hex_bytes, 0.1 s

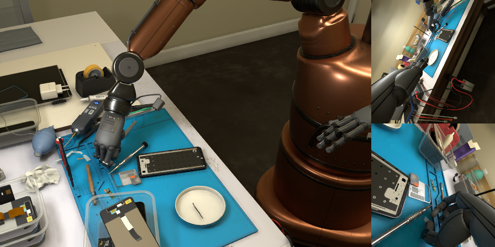R -165 640 664, -11 99 -1, -29 -4 -96, 3, tips 14 28 90, 15 51 92, 6 37 61, -9 34 56. L 342 532 595, -8 99 -13, 98 10 18, 24, tips 46 -87 62, 22 -120 81, 4 -128 85, -15 -121 82. Camera 1399, 0 62 78, 100 0 0

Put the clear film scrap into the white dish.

80680081E800800800F51800800800800800800800800800800800800800800800800800800B31800800800800800800800800800800800800
